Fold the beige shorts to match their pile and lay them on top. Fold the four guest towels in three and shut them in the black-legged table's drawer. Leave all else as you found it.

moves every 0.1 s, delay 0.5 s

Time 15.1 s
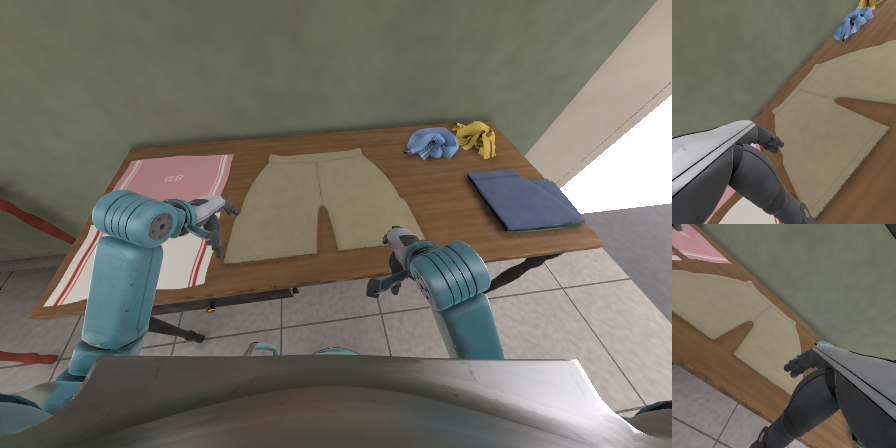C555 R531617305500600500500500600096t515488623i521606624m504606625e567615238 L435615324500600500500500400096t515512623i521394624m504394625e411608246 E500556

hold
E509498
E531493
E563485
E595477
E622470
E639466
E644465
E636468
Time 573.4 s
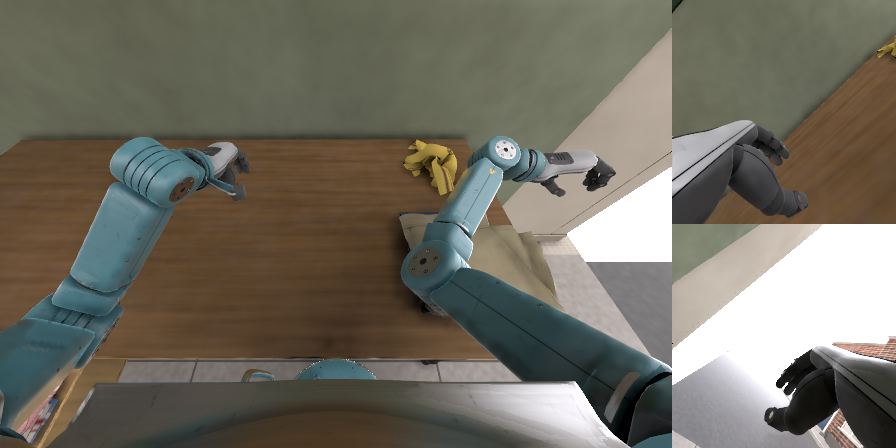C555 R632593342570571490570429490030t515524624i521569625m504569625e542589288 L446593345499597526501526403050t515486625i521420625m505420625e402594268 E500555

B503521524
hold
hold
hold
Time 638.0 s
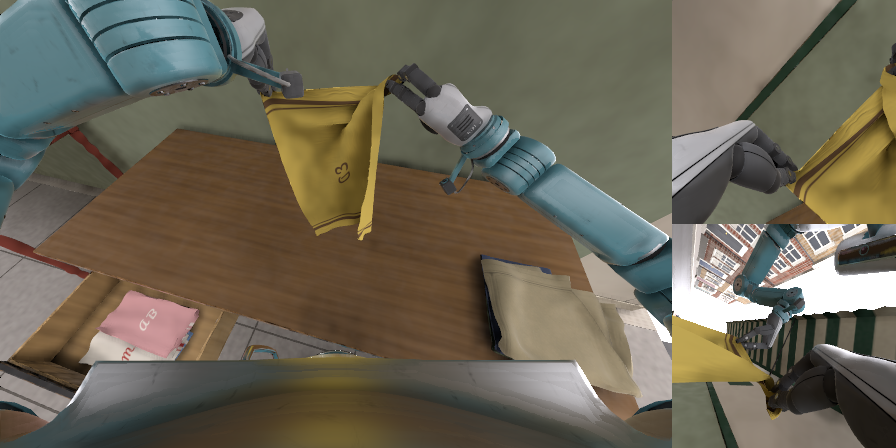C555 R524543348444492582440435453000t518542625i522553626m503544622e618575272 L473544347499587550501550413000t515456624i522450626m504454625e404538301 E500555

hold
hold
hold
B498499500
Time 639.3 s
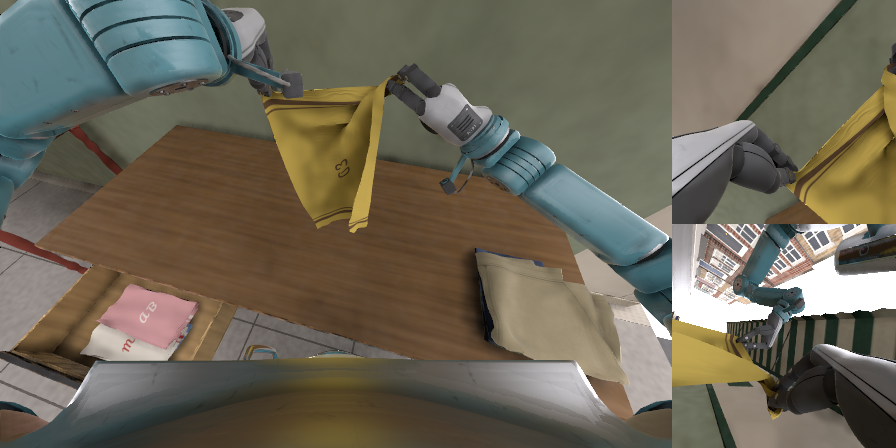C555 R524543348443492582440435453000t518542625i522553626m503544622e619575269 L473544347499587550501550413000t515456624i522450626m504454625e405538298 E500555

B456482500
B465486500
B476491500
B489495500
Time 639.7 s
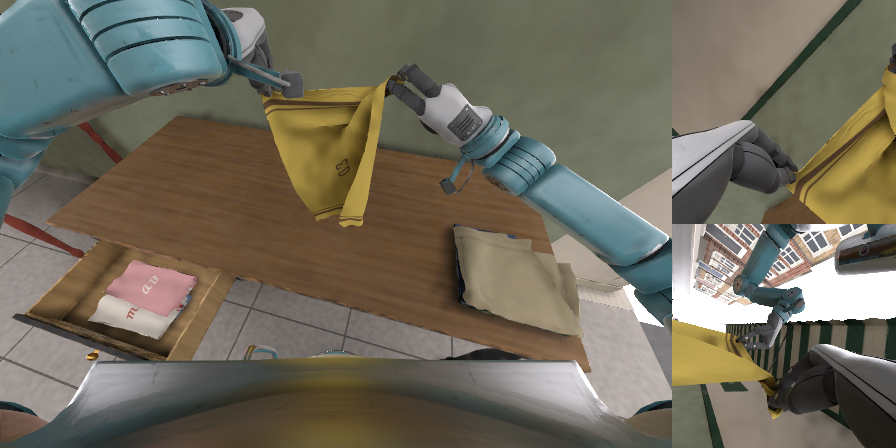C555 R524543348444492582440436453000t518542625i522553626m503544622e619575270 L473544347499587550501550413000t515456624i522450626m504454625e405538298 E500555

hold
hold
hold
hold
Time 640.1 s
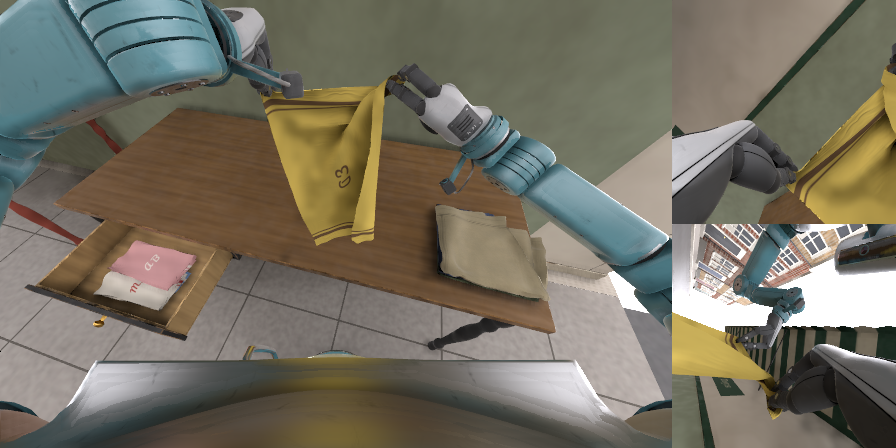C555 R524543348444492582440436453000t518542625i522553626m503544622e618575272 L473543347499587550501550413000t515456624i522450626m504454625e404538301 E500555

hold
hold
hold
hold
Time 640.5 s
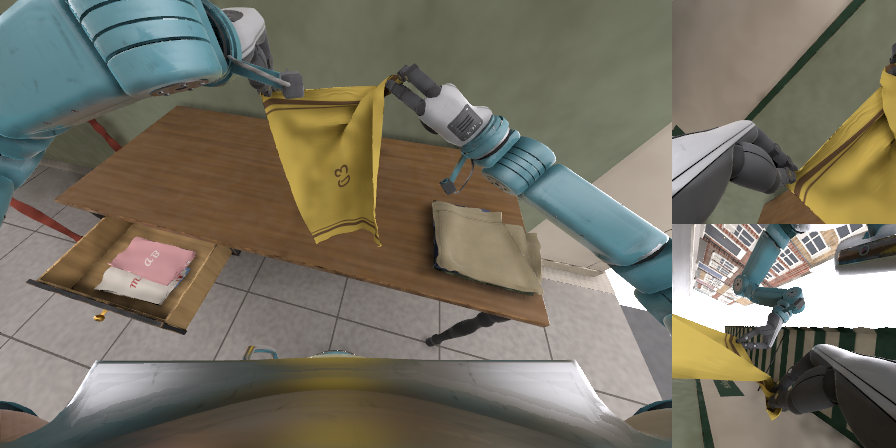C555 R524543348444492582440435453000t518542625i522553626m503544622e618575272 L473544347499587550501550413000t515456624i522450626m504454625e404538301 E500555

hold
R500503500 L500503500e503511502
R500510501e498514500 L500510501e511535507
R500519501e497526500 L500519501e518555510
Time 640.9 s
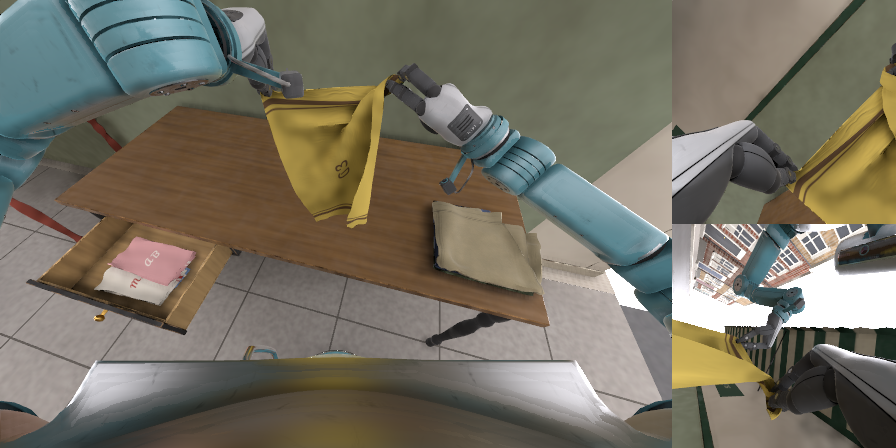C555 R524543348444492582440435453000t518542625i522553626m503544622e618575272 L473544347499587550501550413000t515456624i522450626m504454625e404538301 E500555

R500524501e497531500 L500524501e521561510
R501522501e498529500 L500522501e522557508
R501516499e499524501 L500517499e521546507
Re500515501 Le512524505
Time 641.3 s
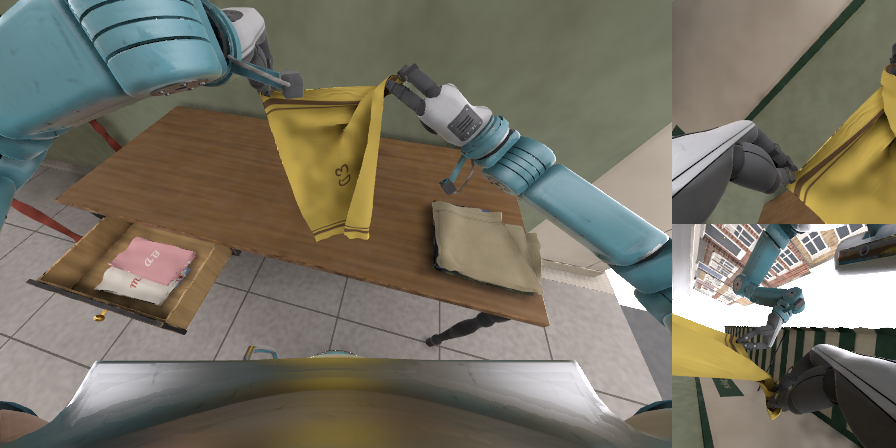C555 R524544348444492582440436453000t518542625i522553626m503544622e617576272 L473544347499587550501550413000t515456624i522450626m504454625e406544302 E500555

hold
R500499499
hold
hold
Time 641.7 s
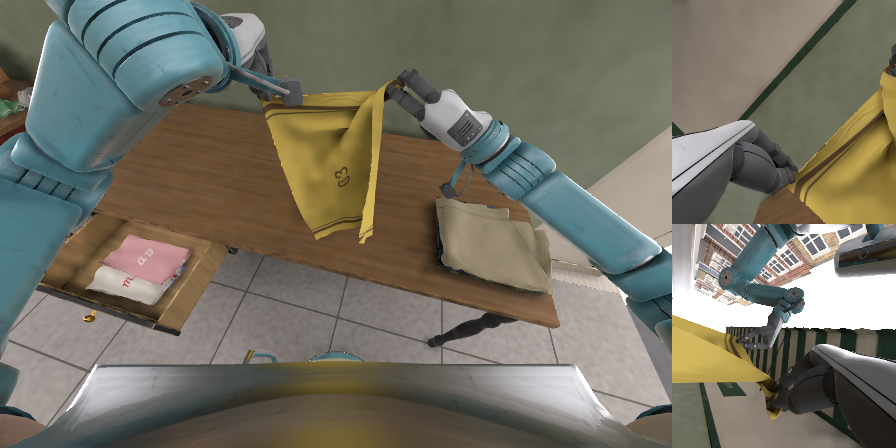C555 R524544346444492582440436453000t518542625i522553626m503544622e616580270 L473544345500587550501550413000t515456624i522450626m504454625e414558303 E500555

hold
hold
hold
hold
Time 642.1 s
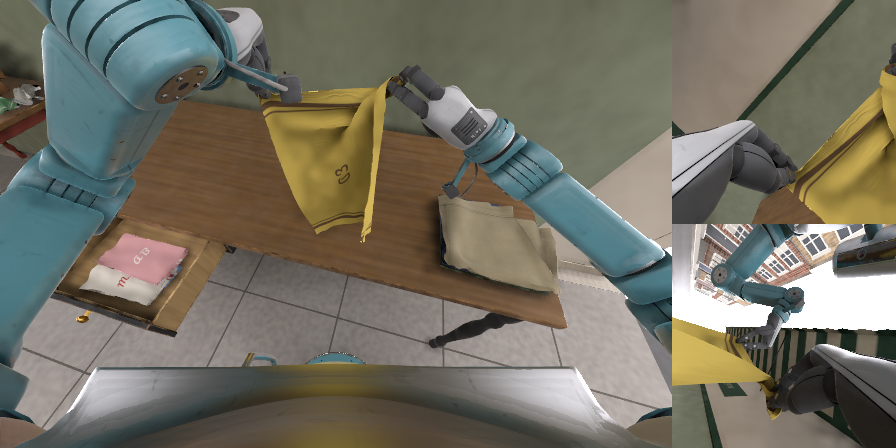C555 R524543345444492582440436453000t518542625i522553626m503544622e616579270 L473543344499587550501550413000t515456624i522450626m504454625e415557303 E500555

hold
hold
hold
hold
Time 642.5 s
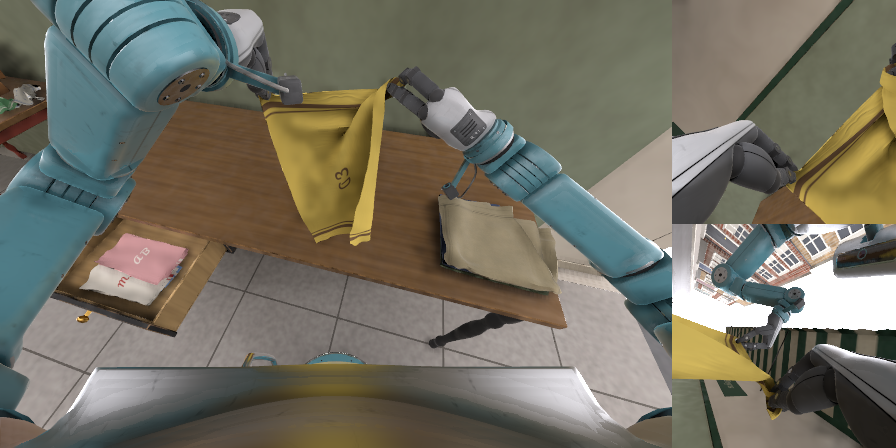C555 R524543345444492582440435453000t518542625i522553626m503544622e616579269 L473543344499587550501550413000t515456624i522450626m504454625e415558303 E500555

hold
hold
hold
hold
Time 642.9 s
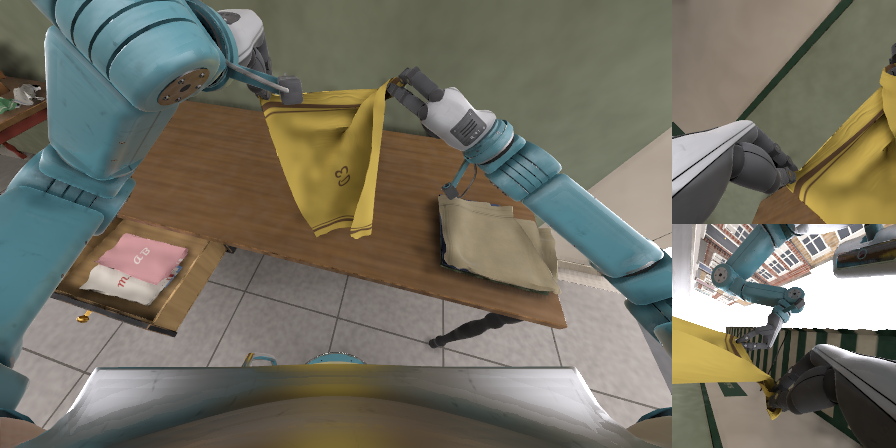C555 R524543345444492582440435453000t518542625i522553626m503544622e616579269 L473543344499587550501550413000t515456624i522450626m504454625e415557303 E500555

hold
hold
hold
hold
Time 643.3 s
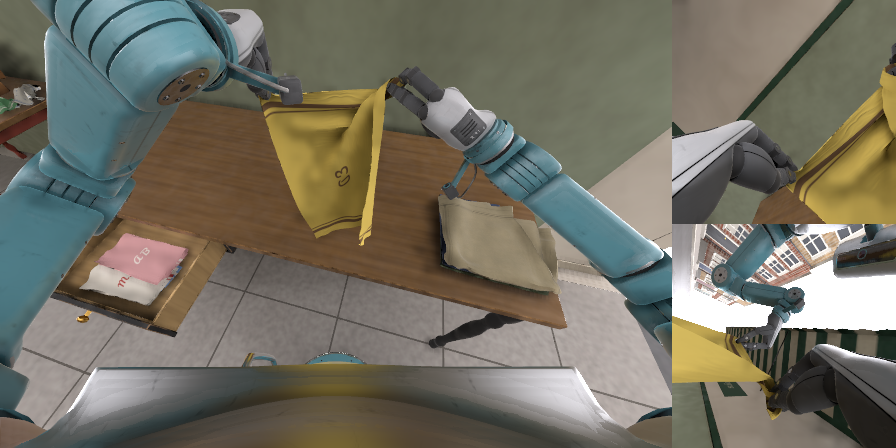C555 R524543345444492582440436453000t518542625i522553626m503544622e616579269 L473543344499587550501550413000t515456624i522450626m504454625e415557303 E500555

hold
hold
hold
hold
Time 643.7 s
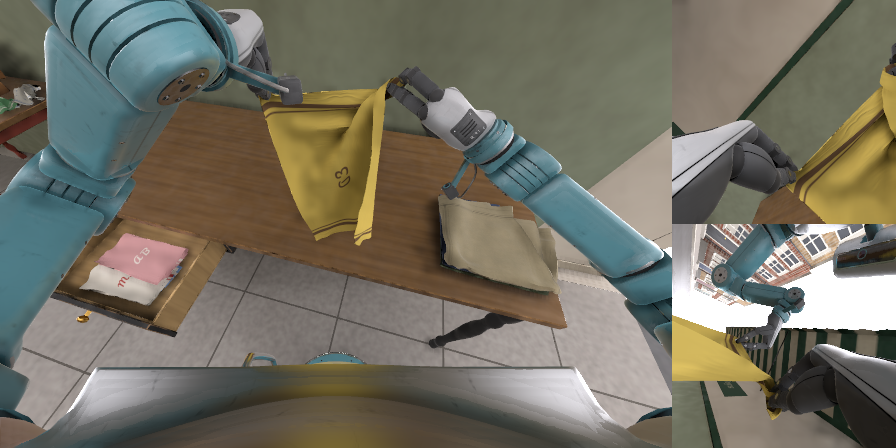C555 R524543345444492582440436453000t518542625i522553626m503544622e616579269 L473543344499587550501550413000t515456624i522450626m504454625e415557303 E500555

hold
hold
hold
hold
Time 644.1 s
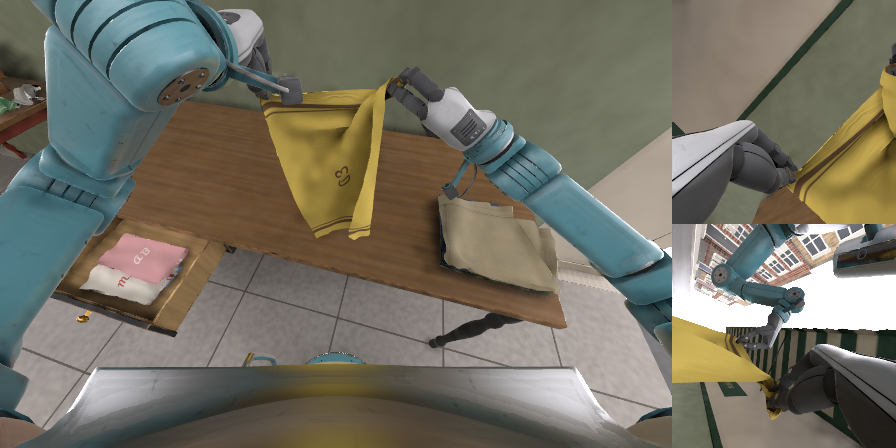C555 R524543345444492582440435453000t518542625i522553626m503544622e616579269 L473543344499587550501550413000t515456624i522450626m504454625e415557303 E500555

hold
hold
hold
R501506499 L501506499501500500500
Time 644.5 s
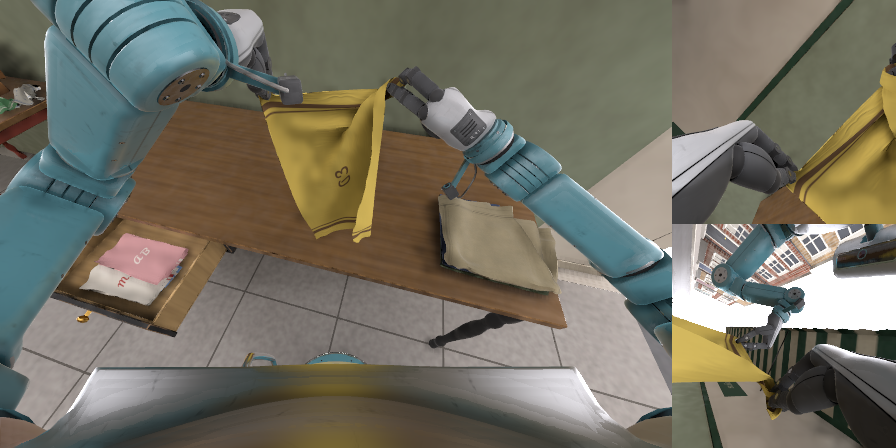C555 R524543345444492582440435453000t518542625i522553626m503544622e616579269 L473543344499587550501550413000t515456624i522450626m504454625e415557303 E500555

R501512498500501500500 L501512499502500500500
R497513499 L497513500
R492510501 L492510501502500501500
R490509502 L489509502
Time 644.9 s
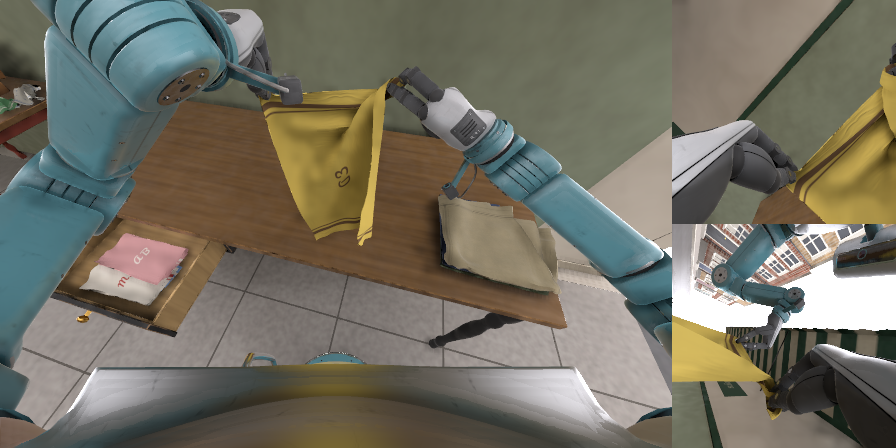C555 R524543345444492582440435453000t518542625i522553626m503544622e616579269 L473543344499587550501550413000t515456624i522450626m504454625e415557303 E500555

R489508502 L489509502501500500500
R488507503 L487507503501500500500
R485506504 L485506504501500500500
R484505504 L483505504501500500500
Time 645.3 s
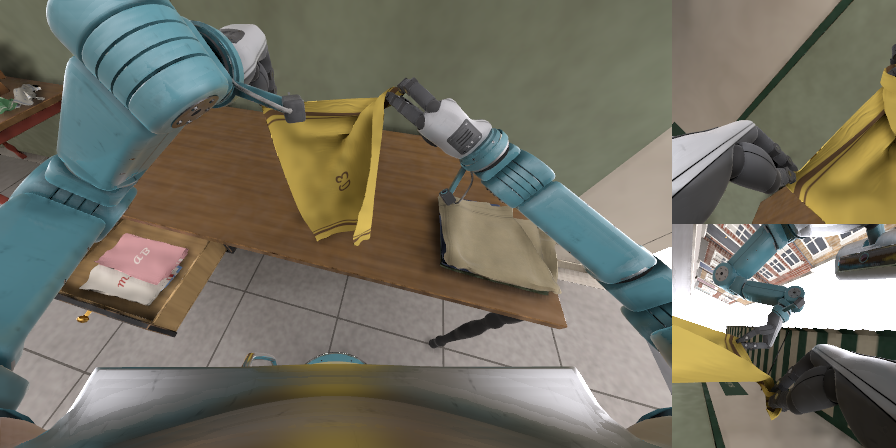C555 R523547344444492583440435453000t518542625i522553626m503544622e615582268 L472547344499586552501552414000t515456624i522450626m504454625e412561301 E500555

R483505504 L482504504501500500500
R483504504 L482503504
R482503505 L481503505
R481502505 L481503505
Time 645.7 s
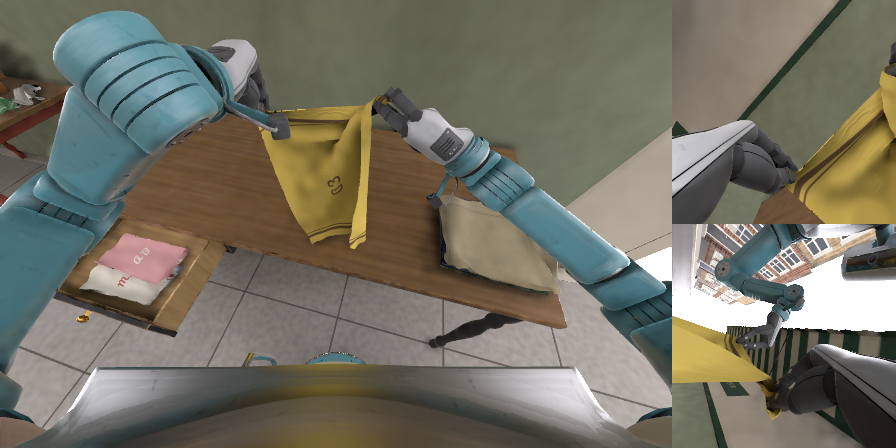C555 R518550345444492583440435453000t518542625i522553626m503544622e610585271 L467551345499585553501553415000t515456624i522450626m504454625e406564297 E500555

R482502505 L481502505e480498485
R482502504 L481502505
R483501504 L482501505
R483501505 L482501505
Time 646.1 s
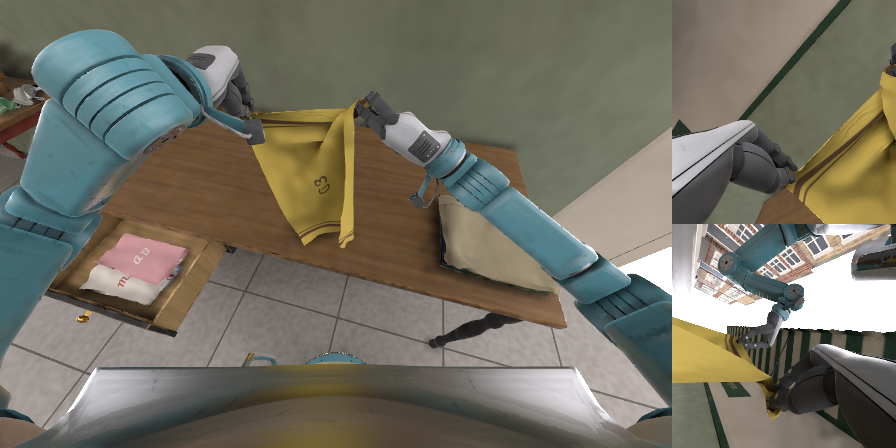C555 R511552347444492583440435453000t518542625i522553626m503544622e605588275 L460552347499584554501554416000t515456624i522450626m504454625e399566292 E500555

R483501506 L483501505
R484502505 L483501505
R485501505 L484502505
R486501505 L485501506
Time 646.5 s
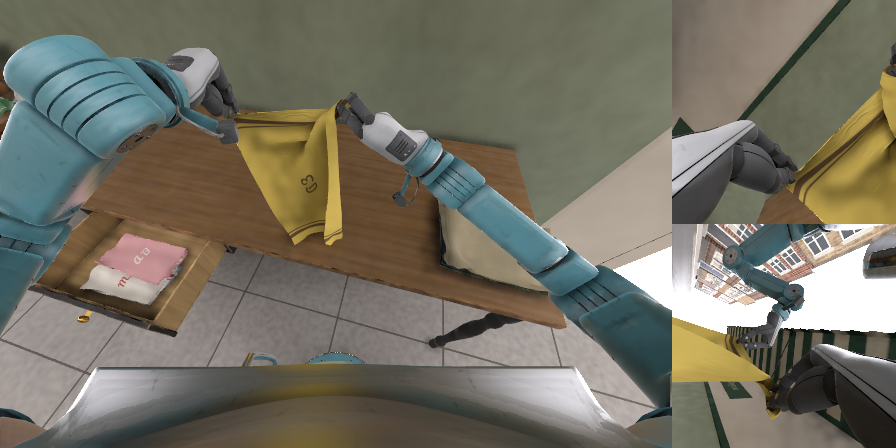C555 R503553349444492583440435453000t518542625i522553626m503544622e598590279 L452554349499584554501554416000t515456624i522450626m504454625e392566286 E500555

R486501505 L486501506
R486502506 L485501506
R485501506 L485501506
R490500504 L489501504
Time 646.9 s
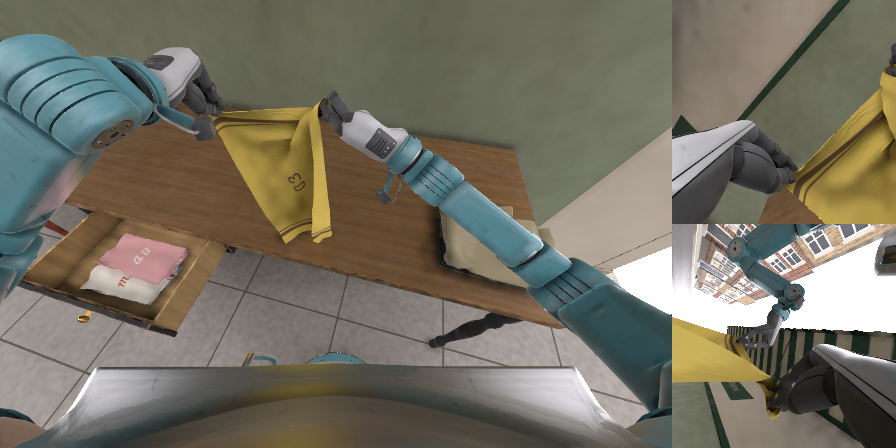C555 R496554351444492583440435453000t518542625i522553626m503544622e592591282 L445554351499584554501554416000t515456624i522450626m504454625e387565280 E500555

hold
hold
L501499500
hold
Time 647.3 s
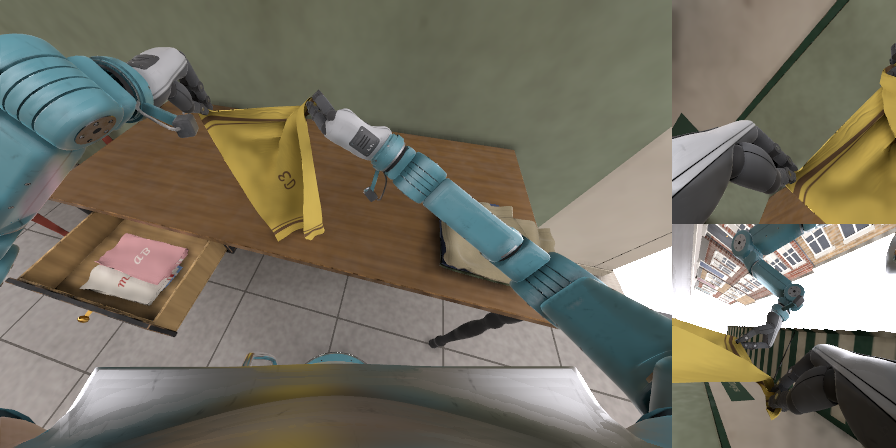C555 R490554354444492583440435453000t518542625i522553626m503544622e586591285 L439555353499584554501554416000t515456624i522450626m504454625e383564276 E500555

hold
hold
hold
hold
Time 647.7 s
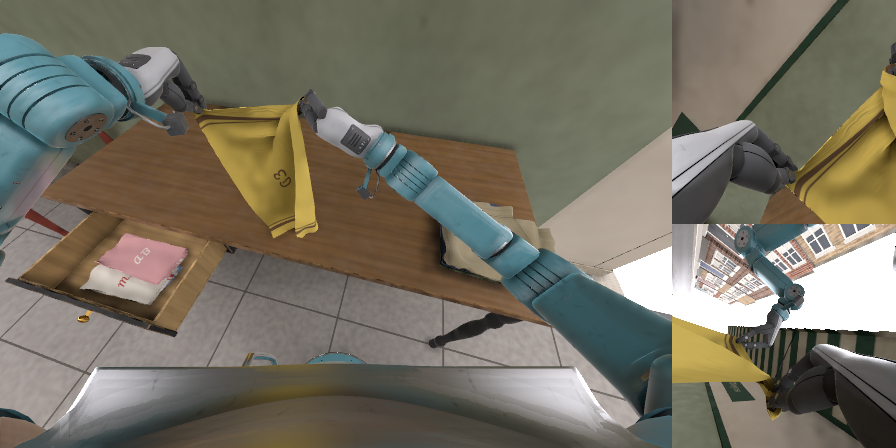C555 R488554355444492583440435453000t518542625i522553626m503544622e585591285 L437555354499584554501554416000t515456624i522450626m504454625e382564275 E500555

hold
hold
hold
hold
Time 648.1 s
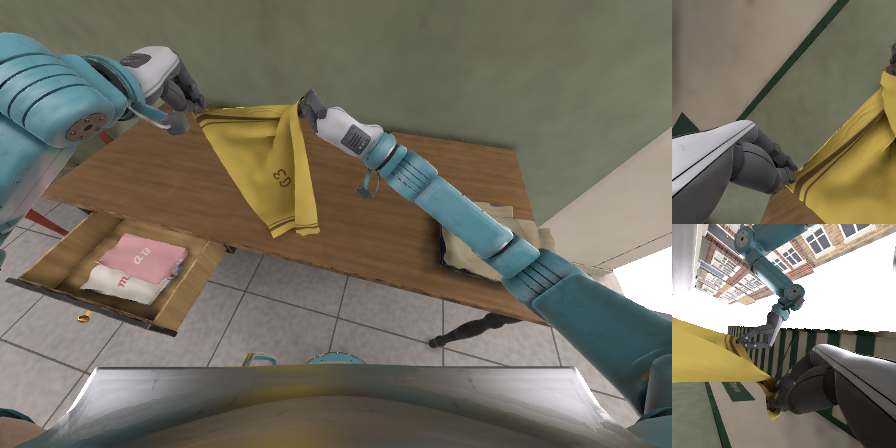C555 R488554355444492583440435453000t518542625i522553626m503544622e586591285 L437555354499584554501554416000t515456624i522450626m504454625e383564276 E500555

hold
hold
hold
hold
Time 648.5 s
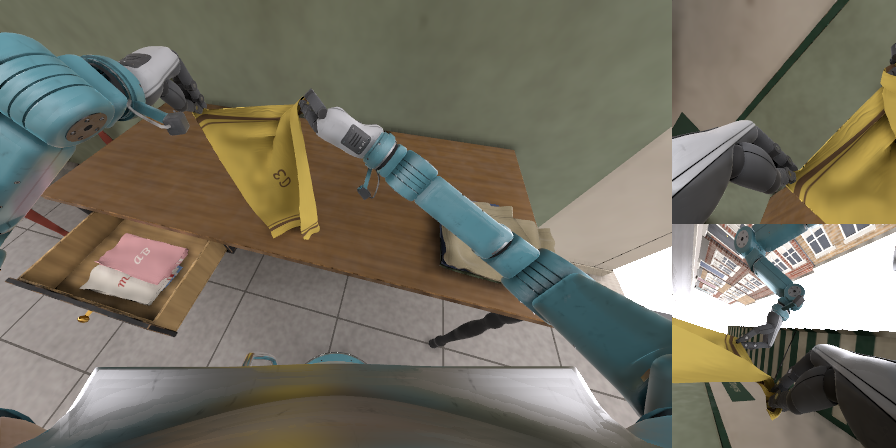C555 R488554355444492583440435453000t518542625i522553626m503544622e586591285 L437555354499584554501554416000t515456624i522450626m504454625e383564276 E500555

hold
hold
hold
hold
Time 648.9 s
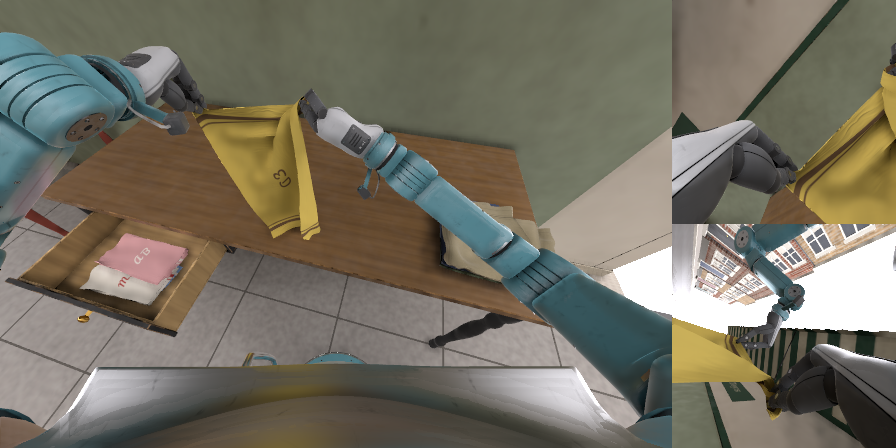C555 R488554355444492583440435453000t518542625i522553626m503544622e586591285 L437555354499584554501554416000t515456624i522450626m504454625e383564276 E500555

hold
R500500500501500500500
R501500500502500499500
R501500500503499498500
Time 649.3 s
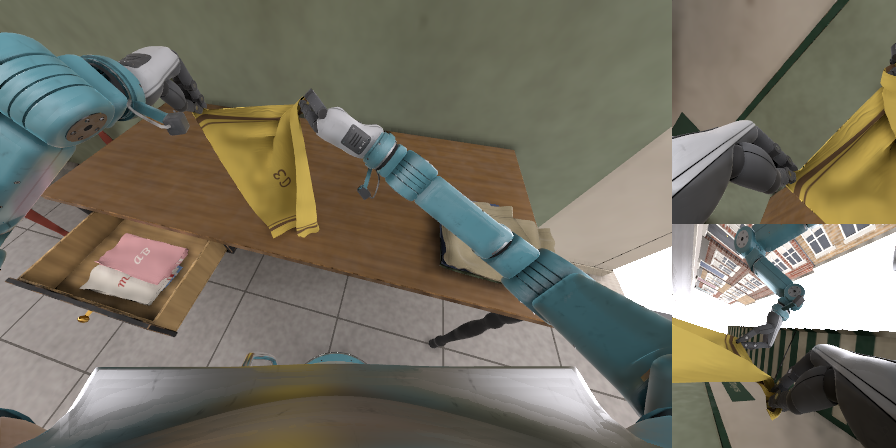C555 R488554355444492583440435453000t518542625i522553626m503544622e586591285 L437555354499584554501554416000t515456624i522450626m504454625e383564276 E500555

R501500500503499498500
R501500500505499497500
R501500500506499496500 L501499500
R501500500507499495500
R502500501508499495500
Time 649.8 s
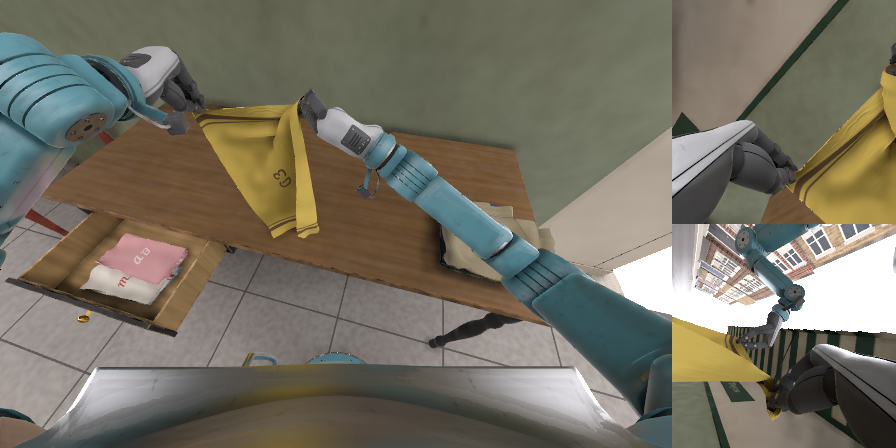C555 R488554354444491582439437452000t518542625i522553626m503544622e586590286 L437555354499584554501554416000t515456624i522450626m504454625e383564276 E500555

R502499501509498494500 L501500499
R502500501510498493500 L501499499
R502499500512498493500 L501499500
R502499500512498493500 L501499500
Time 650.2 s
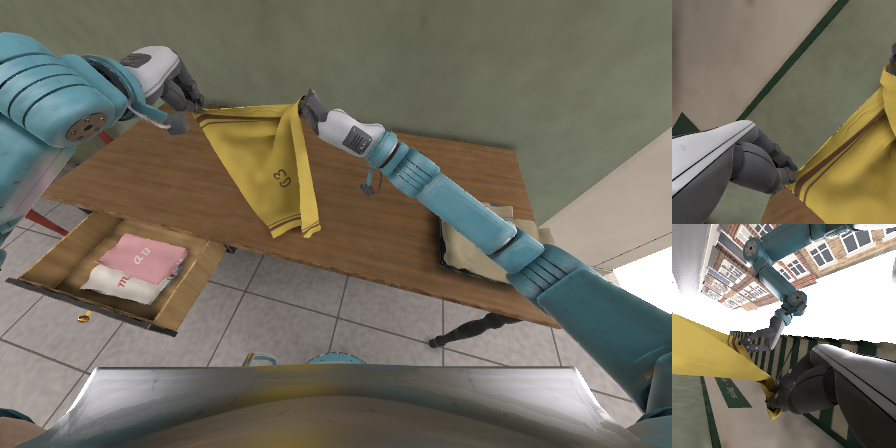C555 R488554354442488581437444446000t518542625i522553626m503544622e588588287 L437554354499584554501554416000t515456624i522450626m504454625e383564276 E500555

R502499501512498492500 L501499500
R503499502513498491500
R503499501514498491500 L501499500
R502499501515498491500 L501499499
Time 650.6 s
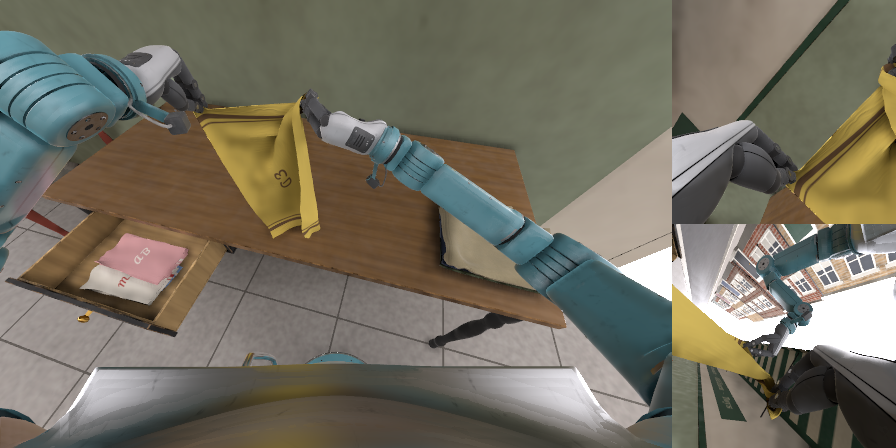C555 R489554355439481577434457438000t518542625i522553626m503544622e590583290 L438554354499584554501554416000t515456624i522450626m504454625e383564276 E500555

R502499501515497490500 L502498499
R503498501516497490500
R503498501516498490500 L501499500
R503499501516498490500 L501499500
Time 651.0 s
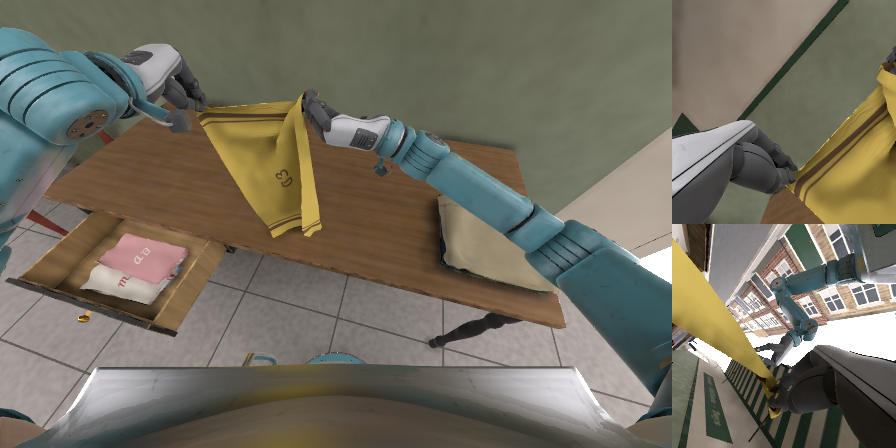C555 R489553355434475571433478430000t518542625i522553627m503544622e592578293 L438554354499584554501554416000t515456624i522450626m504454625e384564277 E500555

R503498501516497489500 L502498499
R503498502516497489500
R503498502514498491500 L501499500
R502499502511498493500
